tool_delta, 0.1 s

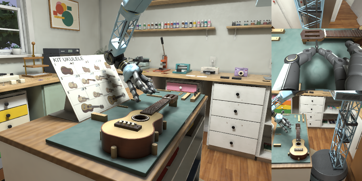R 74 208 929, 69 59 -42, -53 1 -85, 3, tips 0 -14 175, 30 95 176, 0 13 178, -30 102 174. Base. Camera 307, 0 22 98, 100 -1 0

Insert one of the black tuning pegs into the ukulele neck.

R488502527501502499497t500507497i500500500m500489496r500505496 B500500500
